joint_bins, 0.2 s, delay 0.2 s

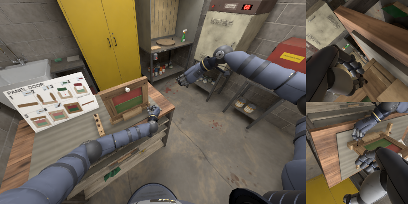R joints 93 55 -88 87 107 -58 -131, 656 -249 326, 84 17 -51, -49 63 -60, 69, tips 15 5 125, 21 89 125, 4 88 125, -13 89 122, -27 91 109. L joints 43 6 -80 72 -30 -56 -7, 643 -23 73, 86 47 -17, -41 86 29, 5, tips 15 -37 124, 24 -56 125, 6 -58 125, -10 -43 56, -22 -42 51. Torso joints 839. Base. Head -5 46. Camera 131 -7 671, 69 -6 -72, -9 -100 0

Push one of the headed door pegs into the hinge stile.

128 128 128 128 128 128 128 181 128 128 128 128 128 128 128 128 128 128 128 128 128 128 128 128 128 128 127 128 129 128 0 128 128 128 128 128 128 128 128 128 128 128 128 128 128 128 128 128 128 128 128 128
